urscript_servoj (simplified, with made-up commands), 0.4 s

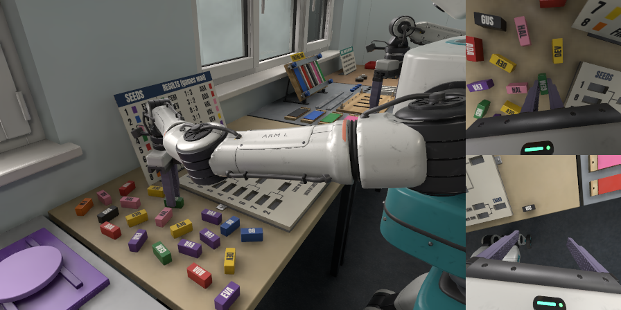R joints 102 88 -85 118 -82 104 -139, 340 -419 175, 0 0 -100, -19 -98 0, 128. L joints 76 23 -72 45 72 -90 53, 624 263 18, 0 0 -100, 54 -84 0, 20. Torso joints 309. Base. Camera -16 611 488, 67 -61 -43, -69 -73 -4
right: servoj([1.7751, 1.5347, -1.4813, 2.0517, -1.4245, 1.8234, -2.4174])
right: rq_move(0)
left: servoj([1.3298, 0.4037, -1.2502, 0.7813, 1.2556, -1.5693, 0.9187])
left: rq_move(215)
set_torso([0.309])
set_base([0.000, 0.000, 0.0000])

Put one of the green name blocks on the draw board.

right: servoj([1.7754, 1.5363, -1.4810, 2.0531, -1.4243, 1.8233, -2.4176])
left: servoj([1.3616, 0.4174, -1.2364, 0.8144, 1.2598, -1.6174, 0.9297])
left: rq_move(255)
